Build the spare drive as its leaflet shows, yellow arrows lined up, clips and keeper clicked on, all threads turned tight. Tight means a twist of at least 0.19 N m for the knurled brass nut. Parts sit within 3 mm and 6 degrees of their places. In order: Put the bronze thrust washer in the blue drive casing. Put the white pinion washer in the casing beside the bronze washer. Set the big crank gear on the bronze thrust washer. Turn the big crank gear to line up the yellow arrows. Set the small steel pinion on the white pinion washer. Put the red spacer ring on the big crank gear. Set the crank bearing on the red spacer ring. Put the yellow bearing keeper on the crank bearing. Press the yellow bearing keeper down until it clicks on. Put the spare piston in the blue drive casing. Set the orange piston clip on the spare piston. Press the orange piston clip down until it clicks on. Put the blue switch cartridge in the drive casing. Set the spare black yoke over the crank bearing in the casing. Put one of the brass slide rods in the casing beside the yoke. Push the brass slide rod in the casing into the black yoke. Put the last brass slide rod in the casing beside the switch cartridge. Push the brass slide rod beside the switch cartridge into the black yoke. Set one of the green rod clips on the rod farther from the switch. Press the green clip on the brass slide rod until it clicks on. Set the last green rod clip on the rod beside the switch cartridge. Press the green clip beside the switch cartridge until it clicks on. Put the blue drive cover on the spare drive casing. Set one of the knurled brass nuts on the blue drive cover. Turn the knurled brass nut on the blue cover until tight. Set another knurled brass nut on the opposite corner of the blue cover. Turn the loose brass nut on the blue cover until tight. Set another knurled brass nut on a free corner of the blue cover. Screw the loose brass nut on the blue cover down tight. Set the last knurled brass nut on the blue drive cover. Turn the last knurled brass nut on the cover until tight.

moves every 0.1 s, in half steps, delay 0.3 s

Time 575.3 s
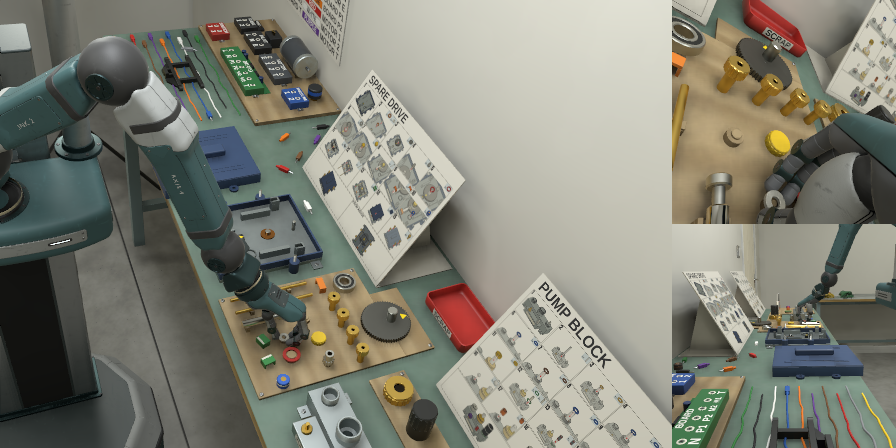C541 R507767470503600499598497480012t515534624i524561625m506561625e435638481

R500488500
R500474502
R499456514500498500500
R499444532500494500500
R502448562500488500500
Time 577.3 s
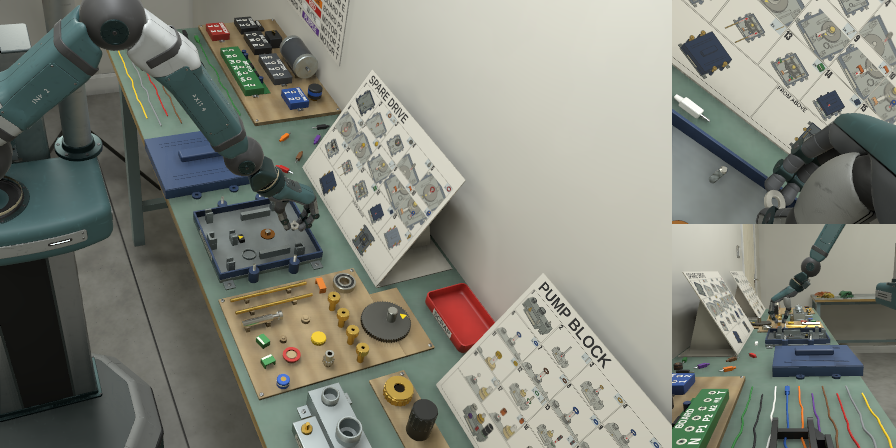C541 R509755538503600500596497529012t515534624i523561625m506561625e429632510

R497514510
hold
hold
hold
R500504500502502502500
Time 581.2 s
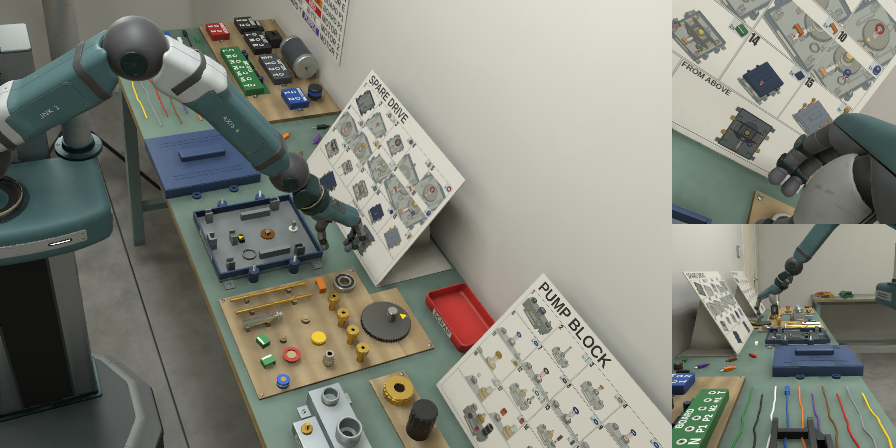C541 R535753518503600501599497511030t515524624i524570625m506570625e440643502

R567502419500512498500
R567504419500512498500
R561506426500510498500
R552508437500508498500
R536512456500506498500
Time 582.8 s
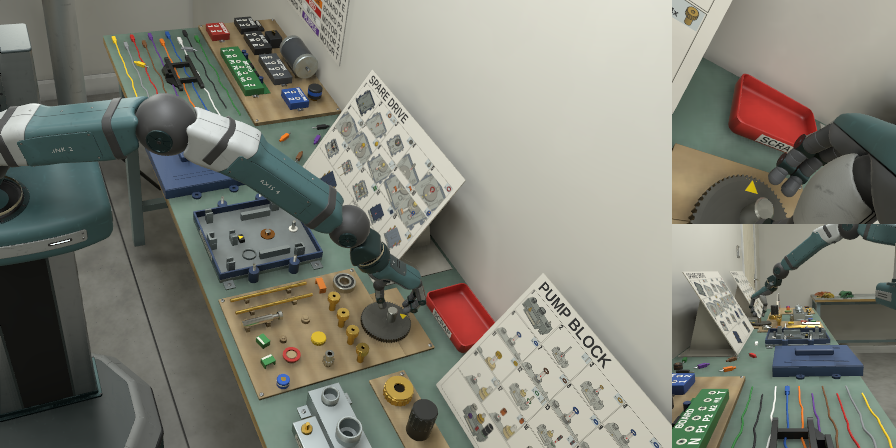C541 R561758487503600500600497494030t515524624i524570625m506570625e452665489

R498510500
hold
R500500500
Rt500507500i500495500m500494500
Rt500511500i500489500m500488500
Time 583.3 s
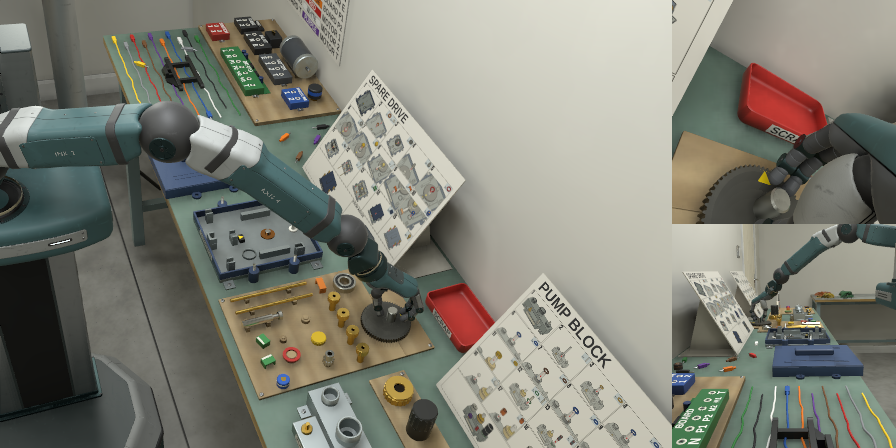C541 R560763487503600500600497494030t515524624i524570625m506570625e453669489

Rt500505500i500491500m500492500
Rt501506498i500498499m500498499
Rt502515495i499497498m499497497
Rt503523491i498493496m499492495
Rt502519493i499492497m500493496
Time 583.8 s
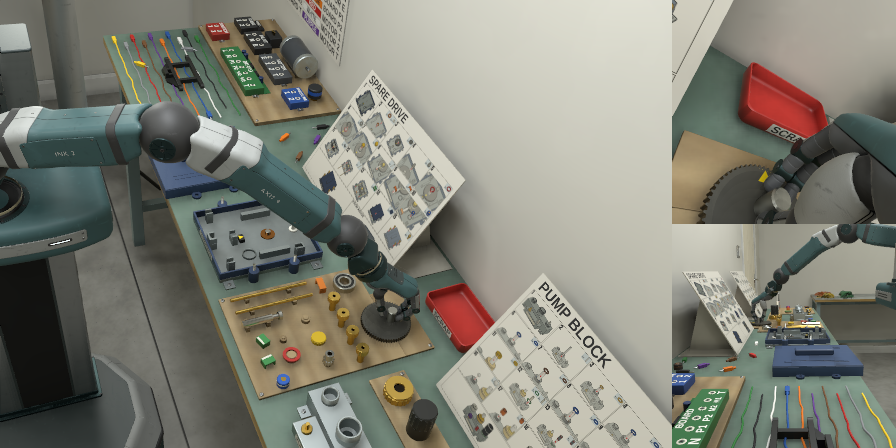C541 R560763487503600500600497494015t515531625i524561625m507561625e453669489

Rt501514496i499493498m500494498
hold
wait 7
R500484500
R498470502
R485448513500498498500t500516494i499491498m500492497
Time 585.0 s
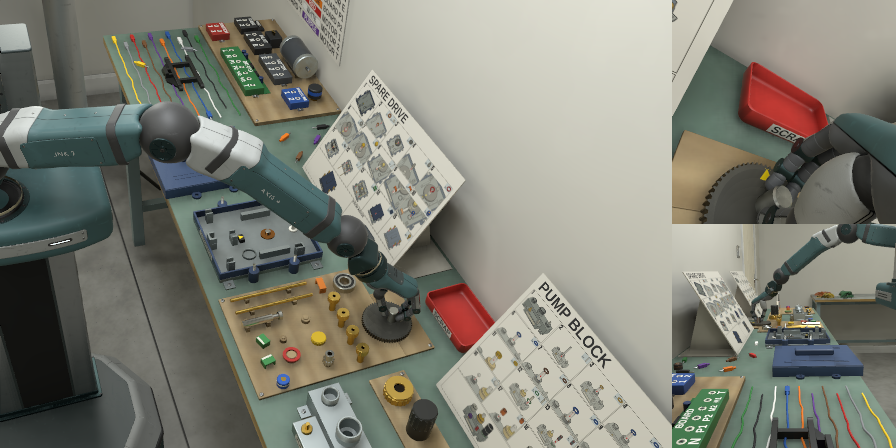C541 R560763487503600500600497494012t515534624i523562624m506561624e453669489

R466430527500496498500t501519493i499490497m500490496
R442438548500492500500t501521491i498489496m500489495
R426458563500490502500t502523491i498489496m499488495
R417478572500488502500
R417486574500488502500t502522491
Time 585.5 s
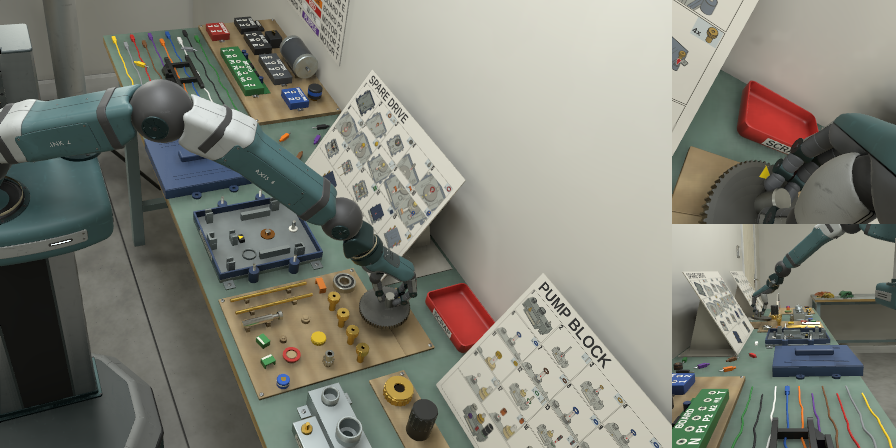C541 R554752492504600500600496497011t515535624i524561625m507562625e448655492

R415492575500486502500
R415494575500486502500
R415496577500486502500
R413496579500484502500
R415496577500484500500
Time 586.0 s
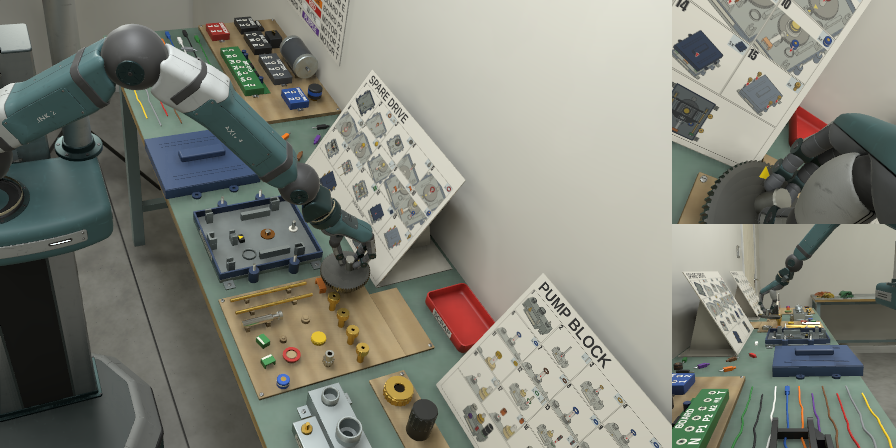C541 R535750509503600500600497507011t514535624i524561625m506561625e439641498

R415498577500484500500
R415502577500482502500
R415506577500482502500
R423512572500482502500
R432520563500484502500
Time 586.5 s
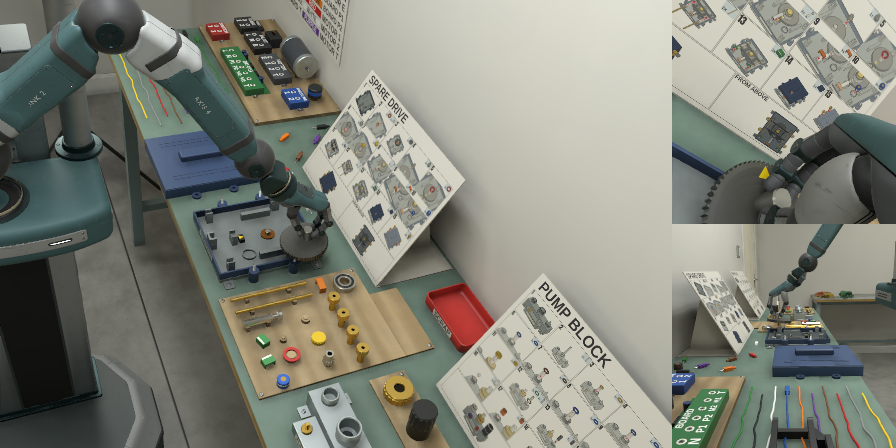C541 R513750528504600500598496521011t514535624i524561625m505561625e429631506

R456524540500490502500
R478524520
R491514509
hold
hold
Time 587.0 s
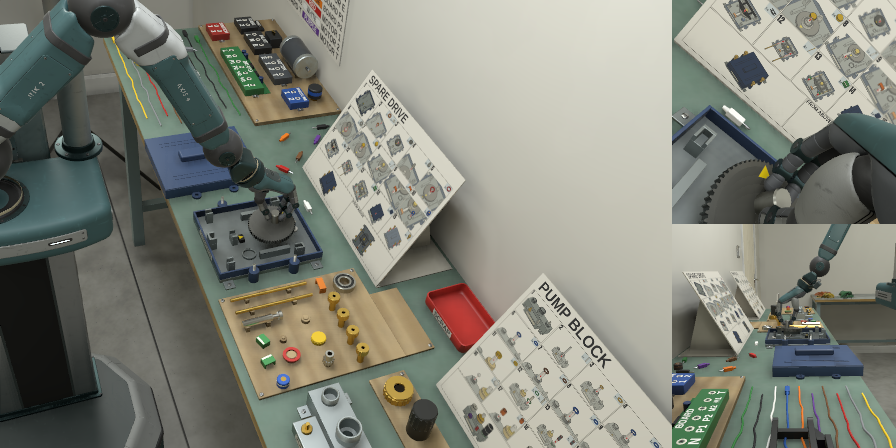C541 R497755543503600501594497534010t514535624i524561625m505561625e424629513

R500496500500500500500
R500496500500498500500
R500496500496496500500
R498496502492490501500
R498496502488484503500
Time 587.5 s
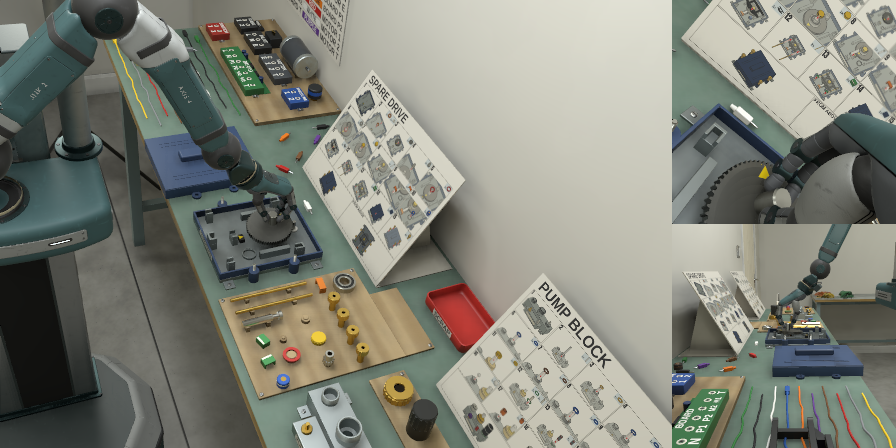C541 R497757544502600501594497534010t514535624i524561625m505561625e425630514

R496496504484482506500
R496494504486484503500
R496494502490488503500
R498496500494492501500
hold
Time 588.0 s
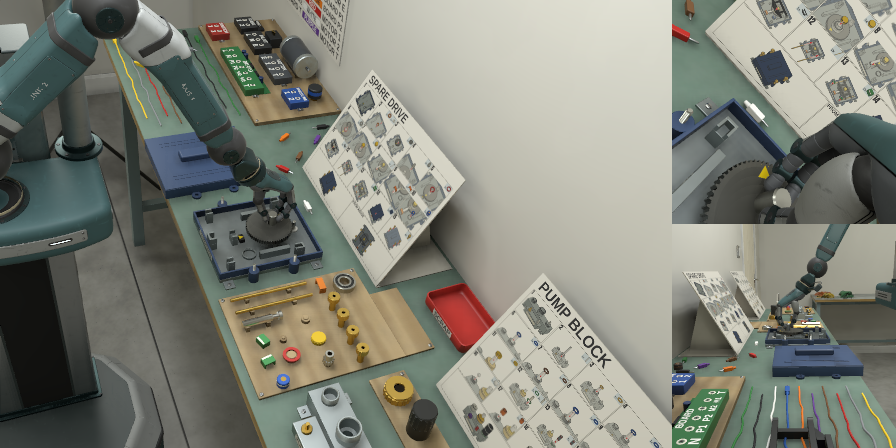C541 R496757544500600491589504546010t514535624i524561625m505561625e425630515

R500496500500500500500
hold
hold
R498498500
R498502500498498500500
R498506498i497489496m500488494
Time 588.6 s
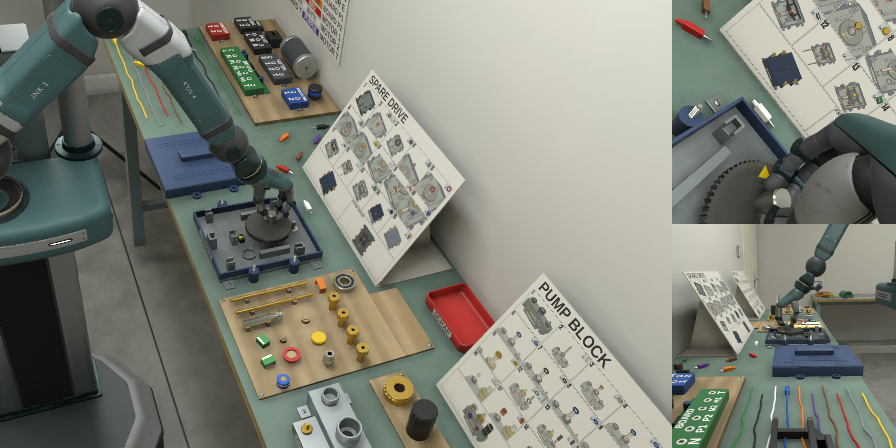C541 R496757544500599489587506548010t514535624i524561625m505561625e425630515

R500508498498498498500
R500510498
R500512500
R500506500500500500500
hold
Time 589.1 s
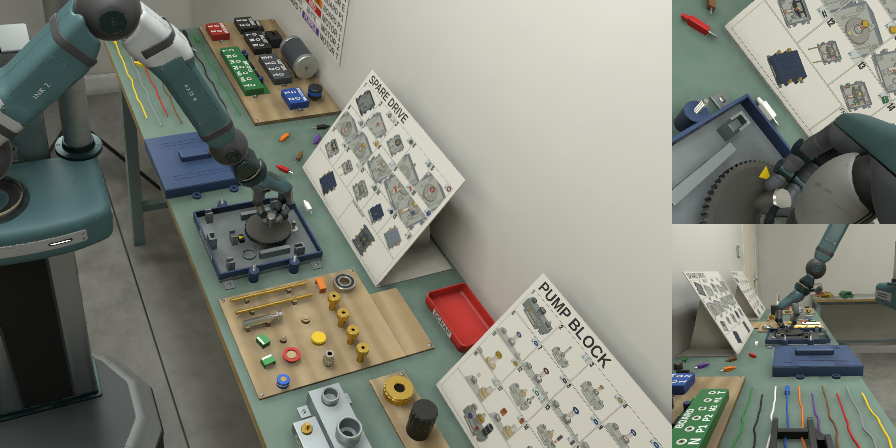C541 R496759544500599488587506550011t514535624i523561625m506561625e426631515

hold
hold
hold
R500500498t501511496i499494498m500494497
Rt500499500i500499500m500499500
Rt500498500i500502500m500502500
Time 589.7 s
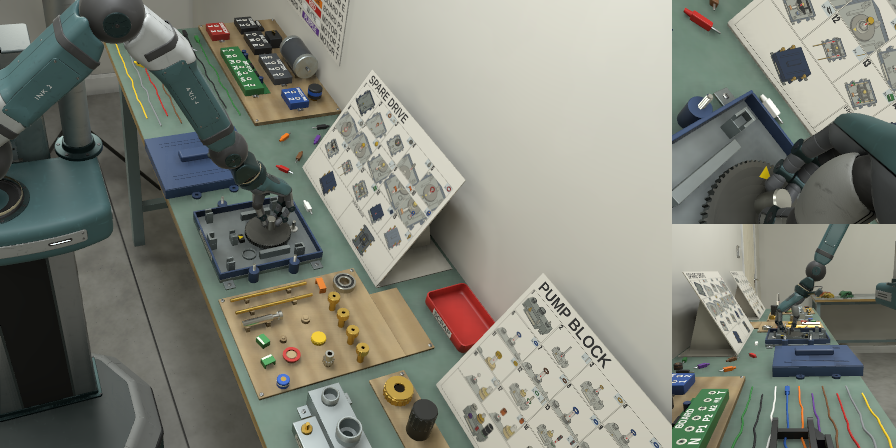C541 R496761544500599488587506550011t514535624i523561625m506561625e427632516

Rt500497500i500504500m500504500
Rt500492500i500509500m500508500
Rt501491500i500510500m500507500
Rt501494500i500504500m501504500
hold
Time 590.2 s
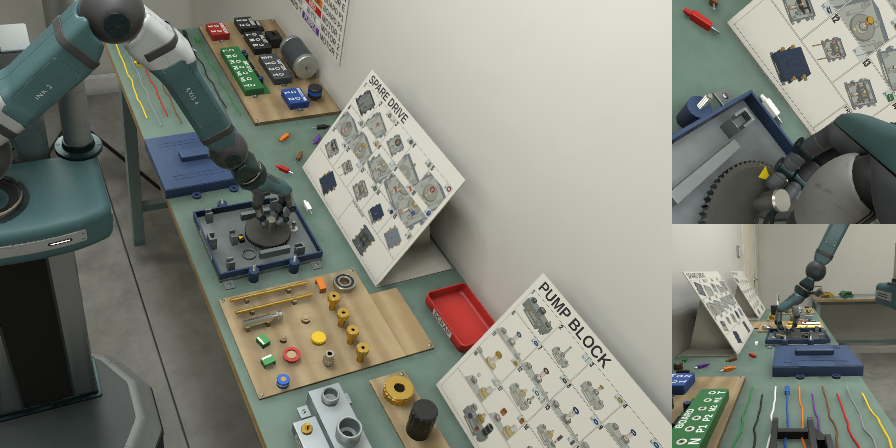C541 R496761544501599488587506550021t514530624i523566625m506566625e427632516

hold
hold
R506498501502512518500
R514494503502526538500
R518492500499542554500
R518492498496554563500
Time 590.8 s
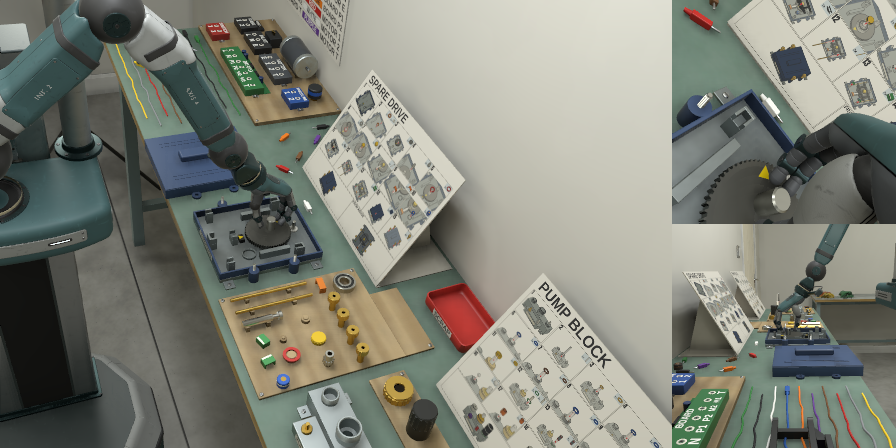C541 R496761544501599488587506550031t515524624i523570625m506570625e427632516

R516494496492562563500
R513494493491568555500
R507496489495576535500
R499498486497586514500
R492498485500590502500
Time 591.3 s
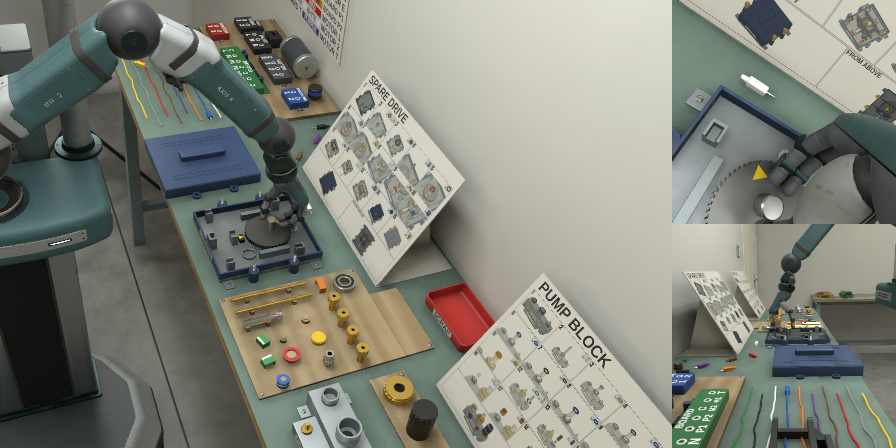C541 R498759544453588496587547514031t515524624i523570625m507570625e435641517

R493500487500590500500
R493500491500584500500
R491500493500572500500
R490504501500542500500
R491510509500510500500
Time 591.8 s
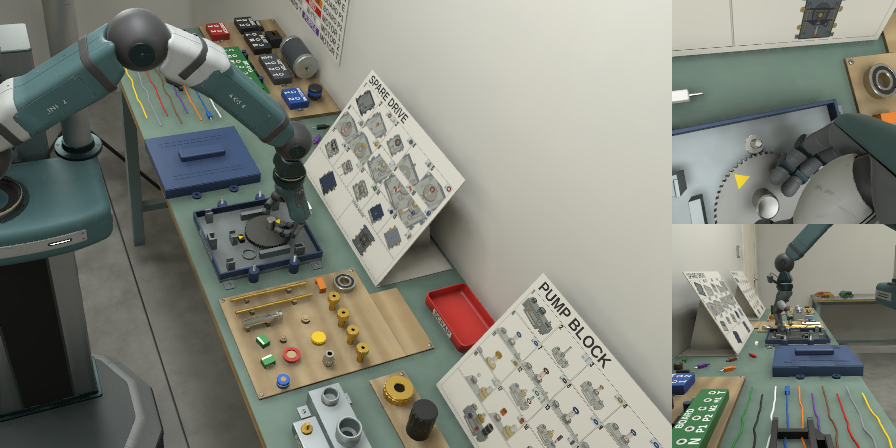C541 R498758542454580539561560448031t515524624i523570625m507570625e437642514

R493510513500474500500
R495506511500446500500
R497500506500434500500
R497502508500432500500
R497502508500432500500i501499500
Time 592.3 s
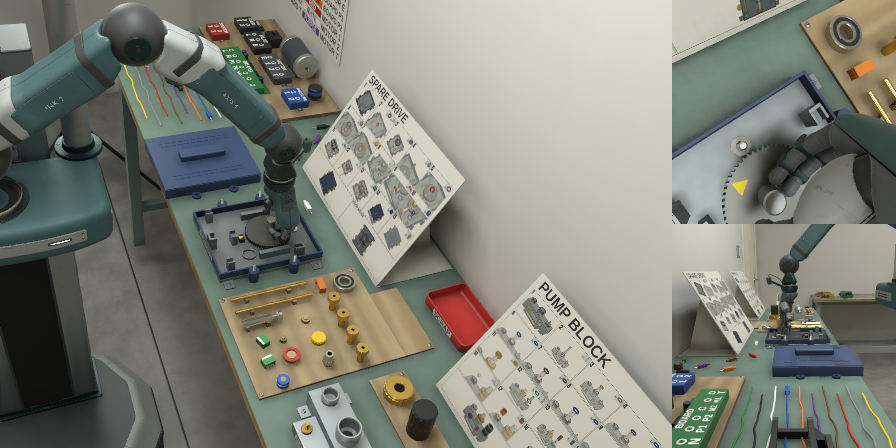C541 R496760544462580547550560438031t515524624i523570625m506570625e436641515

R495502509500432500500i501498501
R493500507500432500500
R493500507500432500500
R492502505500432500500i499498500
R490502505500432500500
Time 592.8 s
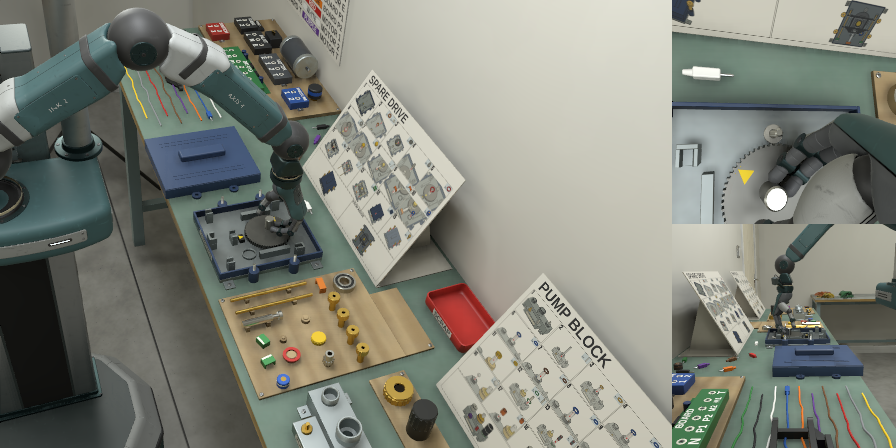C541 R495760544442580517577560478031t515524624i524571625m506570625e437644516

R490502503500432500500m501499501
R490502501500432502500i499498499
R490502501498432502500
R488502499500432502500
R488502499500432500500
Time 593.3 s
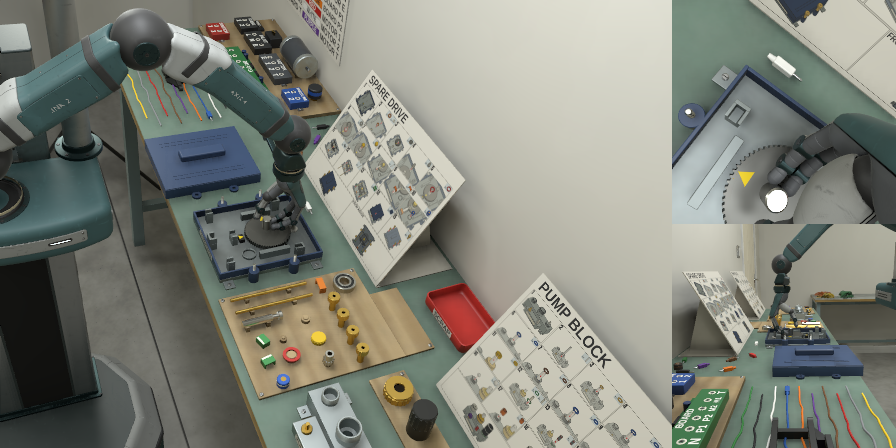C541 R494760544444580481576560526031t515524624i524570626m506570625e437645519

R488502497500432502500
R489500495498432502500m500499499
R489502495498432502500
R489502493500432502500i500498500
R491500493500432502500
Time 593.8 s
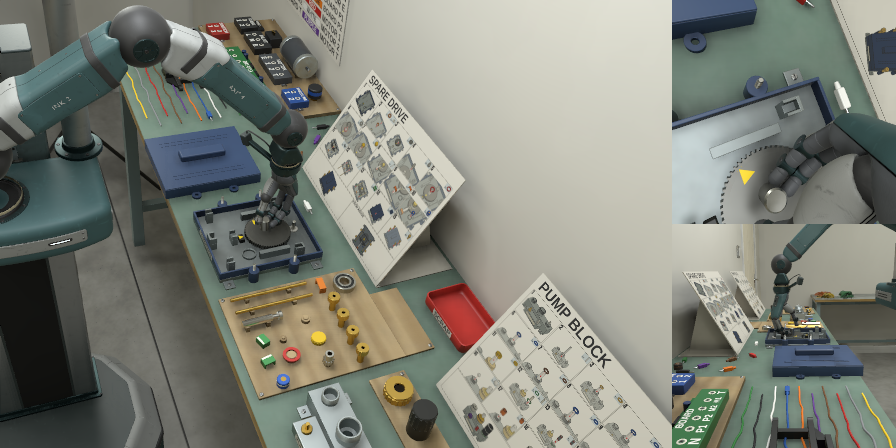C541 R493760543465580452547560565031t515524624i523570625m507570626e437645521

R493500493500432502500
R493502493500436502500
R495502492500460502500i500498499m500498499
hold
R498502496500498500500
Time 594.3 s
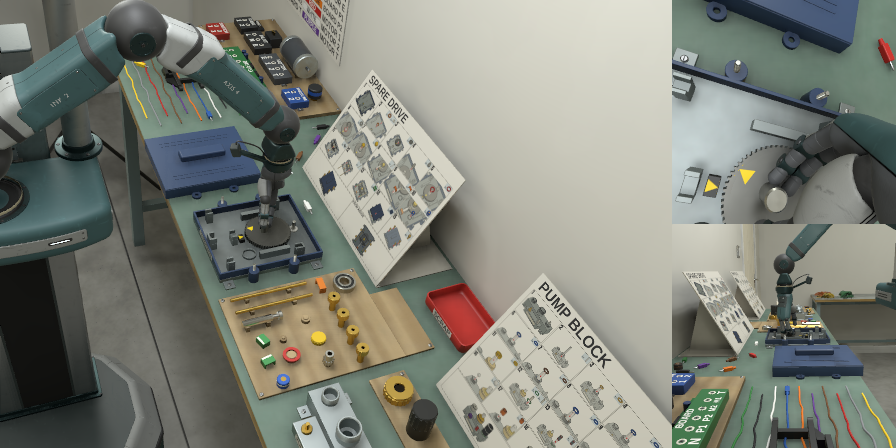C541 R493760542500580440501560580031t515524624i524570626m506570625e435643522

Rm500498500
Ri500499500
R500500496500496502500
R497500494500478502500
R497502492500460502500
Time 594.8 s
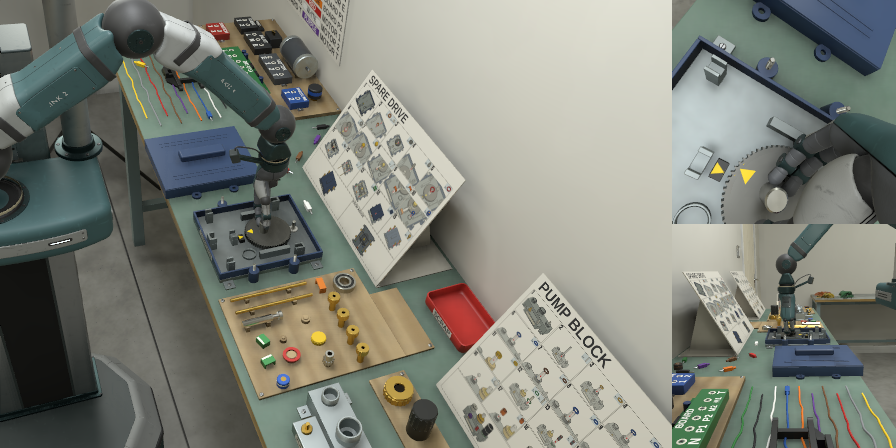C541 R493760541511580441487560579031t515524624i524569625m506570625e434642522

R497502492500468500500
hold
hold
hold
R500502496500494502500
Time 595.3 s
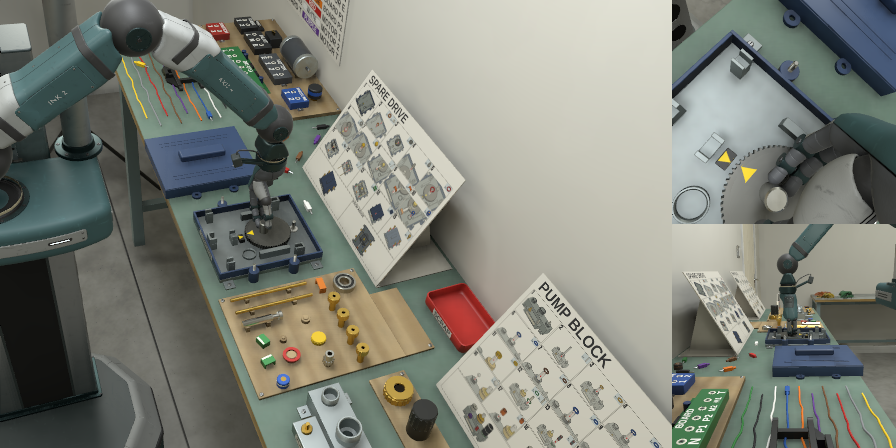C541 R493760541523580444471560574031t515524624i524570625m506570625e433641522

R499502494500490502500
hold
Rm501498500
R500502496500500500500
hold
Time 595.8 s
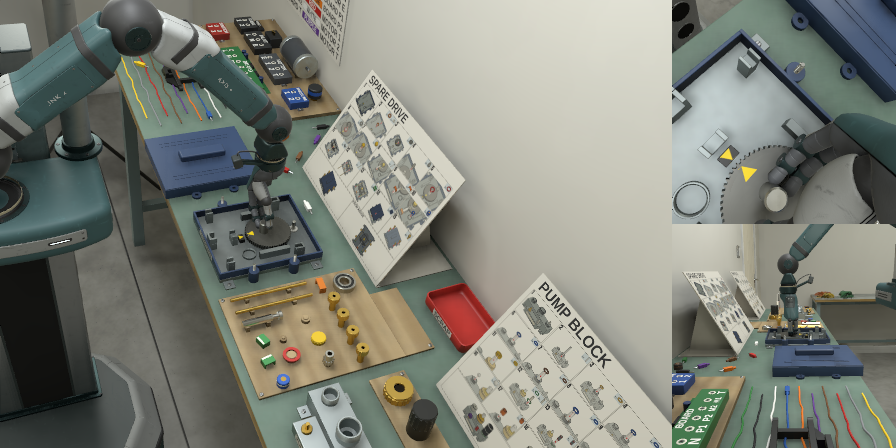C541 R493760541525580445467560573031t515524624i524570625m506570625e433641522

R498500496i499498500
R496492500500500502500
R494482505
R498466498500504500500m500498499
R505456487502512496500i500501500m500500499
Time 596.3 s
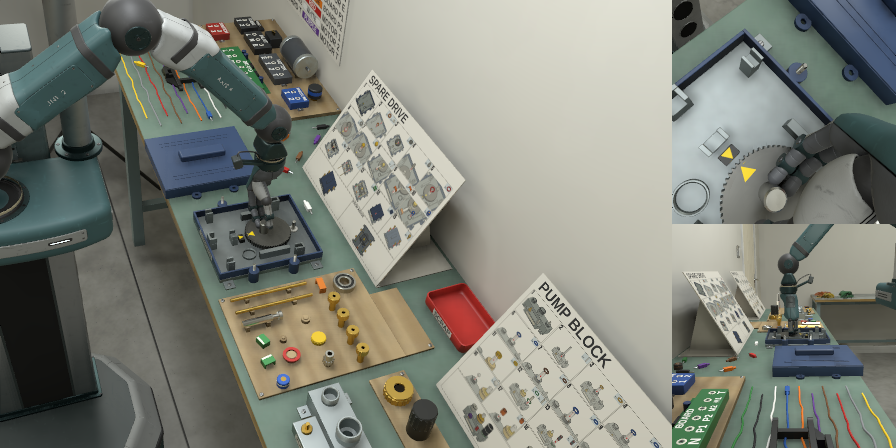C541 R493760541526580446467560573031t515524624i524570625m507570626e433641522

R515462468503526494500
R523478450505540489500t500503501m500499500
R535490428509556485500t501506499i500496499m499497499
R544496413510570483500t500502500i500498500m499498500
R549498401514578481500t501509498i500495499m500495499
